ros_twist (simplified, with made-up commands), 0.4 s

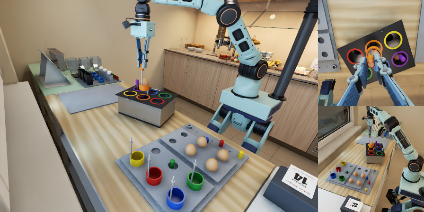R 537 -315 316, -1 -1 -100, 22 -97 1, 16. Base. Camera 992 341 491, -59 -67 -45, -77 64 7

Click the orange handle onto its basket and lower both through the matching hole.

twist: {linear: {x: -0.003, y: -0.006, z: -0.055}, angular: {x: 0.00, y: 0.00, z: 0.00}}
gripper: {position: 0.000}
cmd_vel: {linear: {x: 0.000, y: 0.000}, angular: {z: 0.000}}
